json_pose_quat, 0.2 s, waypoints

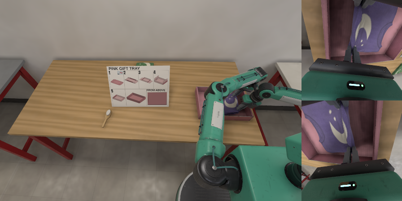R 538 -91 855, 1 32 -95, 0 -95 -32, 5. L 655 -91 856, -3 32 -95, 0 95 32, 6. Base. Camera -64 441 1777, 58 6 -81, 5 -100 -4
{"right": {"position": [0.538, -0.091, 0.855], "rotation": [0.163, -0.987, 0.003, -0.007], "gripper": 0.005}, "left": {"position": [0.655, -0.091, 0.856], "rotation": [0.016, 0.002, -0.986, -0.164], "gripper": 0.006}, "base": [0.000, 0.000, 0.000]}

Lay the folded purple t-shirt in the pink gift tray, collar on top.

{"right": {"position": [0.538, -0.098, 0.841], "rotation": [0.169, -0.986, 0.003, -0.008], "gripper": 0.004}, "left": {"position": [0.655, -0.098, 0.842], "rotation": [0.015, 0.000, -0.985, -0.171], "gripper": 0.004}}
